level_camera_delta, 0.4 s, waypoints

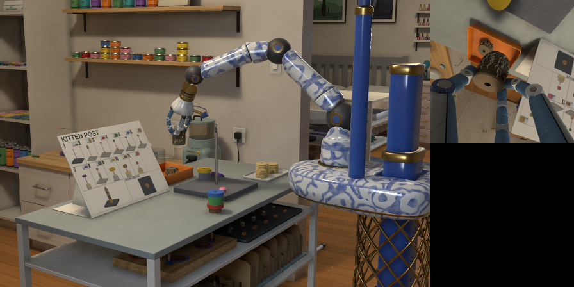R -160 397 2334, -33 90 29, -65 1 -76, 37, tips 0 -57 150, 10 6 147, -10 5 148. Base. Camera 620, 0 19 98, 100 0 0

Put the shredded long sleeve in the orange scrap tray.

R425598547501499502485t500505500i499497499m501497499 B500500500
